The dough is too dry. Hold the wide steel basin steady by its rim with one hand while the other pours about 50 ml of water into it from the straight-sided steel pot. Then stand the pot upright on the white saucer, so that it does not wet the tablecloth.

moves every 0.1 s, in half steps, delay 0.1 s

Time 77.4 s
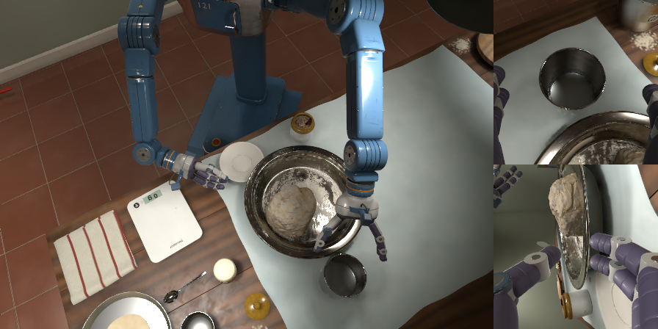C564 R470728350592525469475597503028t500477646i512522647m488522647e421660433 L551704292492570429400499510126t500575645i512426647m488426646e555632414

hold
hold
hold
hold
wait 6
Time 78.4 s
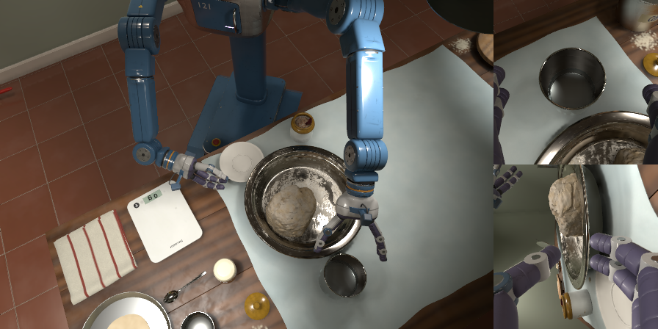C564 R470728350592525469475597503028t500477646i512522647m488522647e421660433 L551704292492570429400499510126t500575645i512426647m488426646e555632414

hold
hold
hold
hold
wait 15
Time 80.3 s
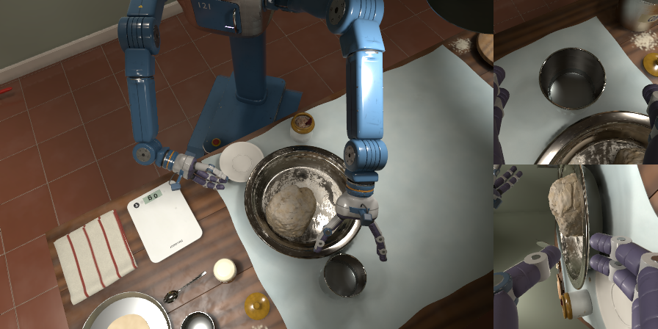C564 R470728350592525469475597503028t500477646i512522647m488522647e421660433 L551704292492570429400499510126t500575645i512426647m488426646e555632414

hold
hold
hold
hold
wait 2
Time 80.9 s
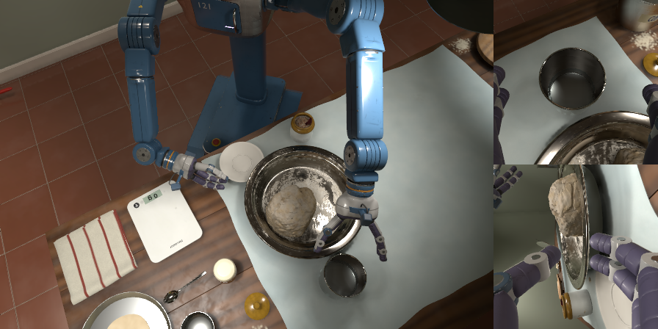C564 R470728350592525469475597503028t500477646i512522647m488522647e421660433 L551704292492570429400499510126t500575645i512426647m488426646e555632414

hold
hold
hold
hold
hold
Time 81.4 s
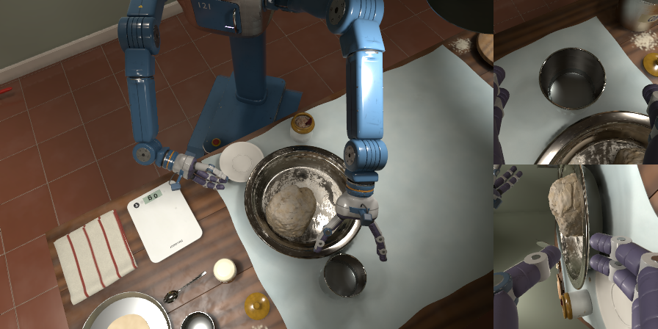C564 R470728350592525469475597503028t500477646i512522647m488522647e421660433 L551704292492570429400499510126t500575645i512426647m488426646e555632414

hold
hold
hold
hold
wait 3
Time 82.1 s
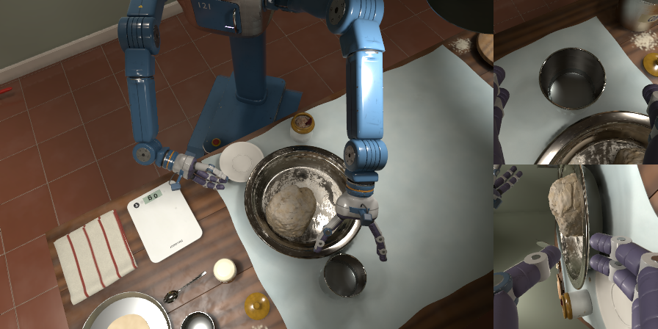C564 R470728350592525469475597503028t500477646i512522647m488522647e421660433 L551704292492570429400499510126t500575645i512426647m488426646e555632414

hold
hold
hold
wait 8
R508502506 L504506508t500494500i500505500m500505500
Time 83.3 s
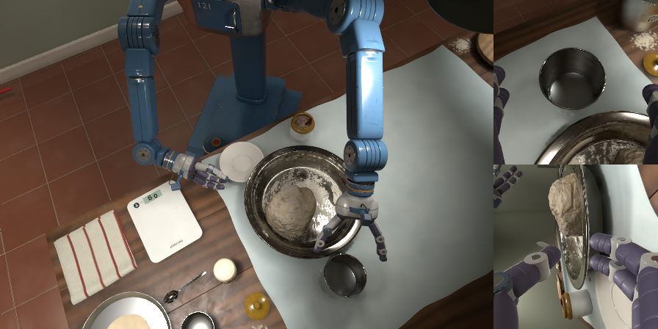C564 R470728350592525469475597503028t500477646i512522647m488522647e421660433 L551704292492570429400499510126t500575645i512426647m488426646e555632414

R516510505 L503516502
R530516501 L504536495500498497500t500495500m500505500
R541520496497502500500 L503552490m500501500
R548518494 L502566484500496497500t500496502i500502501m500503501
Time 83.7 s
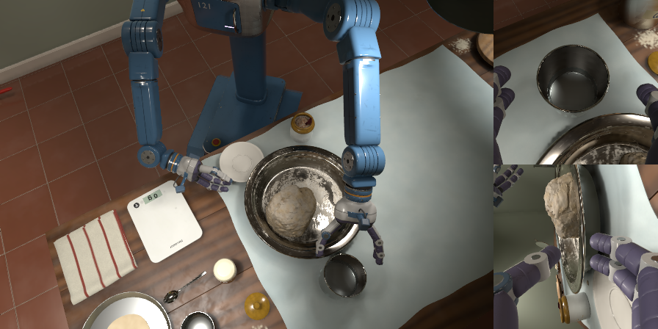C564 R474732348592525469475597503028t500477646i512522647m488522647e422663433 L551709290493570429400500509120t500569645i512431647m488432647e554635412

R549514495 L500570480t500499500i500502500m500501500
R543508501 L501566483t500496501i500504501m500505501
R536506503 L500558487t500490502i500508502m500509502
R528500507 L501542493t500499500i500500499m500501500
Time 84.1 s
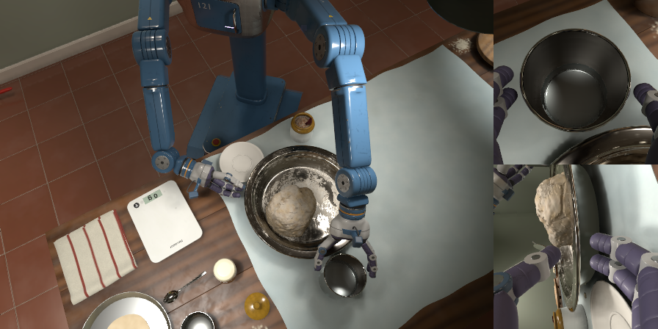C564 R483736345591525468474597503028t500477646i512522647m488522647e427671433 L551724285495570429400501508114t500565646i512434648m488435647e548648405

R525500510 L501532498t500505499m500497499
R521496512 L502520504t500507498
R517496514 L501514511
L502506514
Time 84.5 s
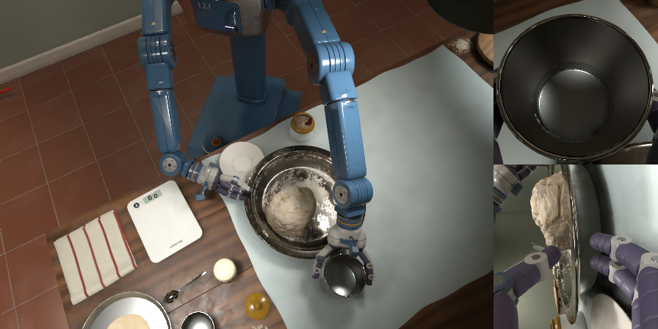C564 R487737344591525468474597503028t500477646i512522647m488522647e429676433 L551731282495570429400501508116t500567646i512434647m488434647e545659402

hold
hold
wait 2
L504494518500500500500
hold
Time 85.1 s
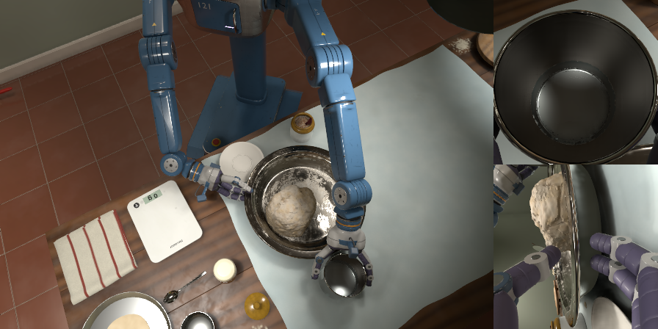C564 R488737343591525468475597503028t500477646i512522647m488522647e429677433 L551732281495570429400501508117t500568645i512433647m488434647e544660402

hold
hold
hold
hold
hold
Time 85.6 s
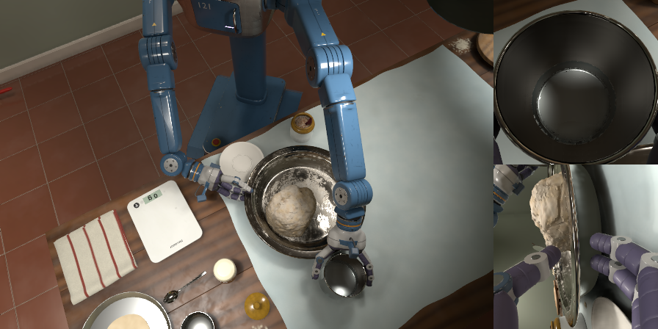C564 R488737343591525468475597503028t500477646i512522647m488522647e429677433 L551732281495570429400501508117t500568645i512433647m488434647e544661402

hold
hold
hold
hold
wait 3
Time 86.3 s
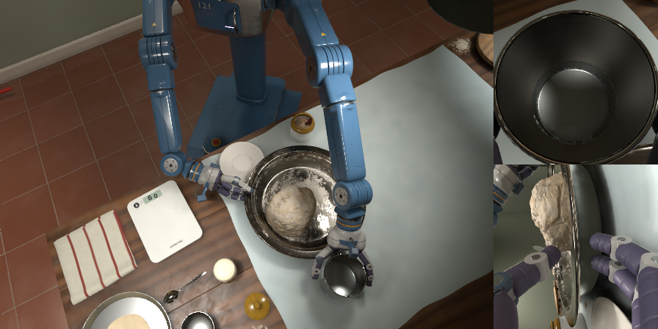C564 R488737343591525468475597503028t500477646i512522647m488522647e429677433 L551732281495570429400501508117t500568645i512433647m488434647e544661402

hold
hold
hold
hold
hold
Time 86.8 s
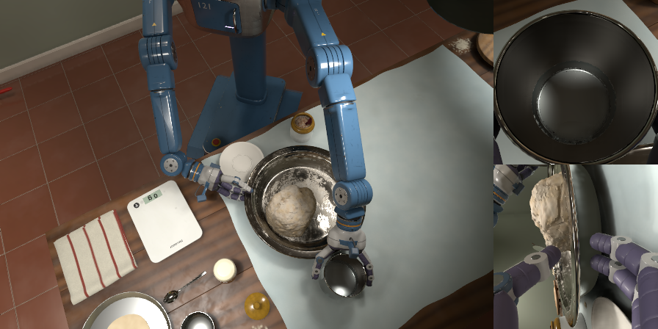C564 R488737343591525468475597503028t500477646i512522647m488522647e429677433 L551732281495570429400501508117t500568645i512433647m488434647e544661402

hold
hold
hold
hold
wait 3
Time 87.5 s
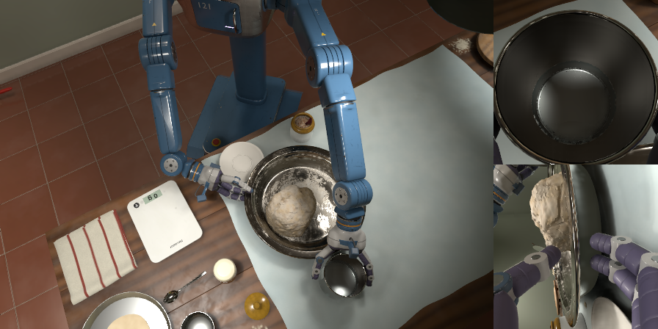C564 R488737343591525468475597503028t500477646i512522647m488522647e429677433 L551732281495570429400501508117t500568645i512433647m488434647e544661402

hold
hold
hold
hold
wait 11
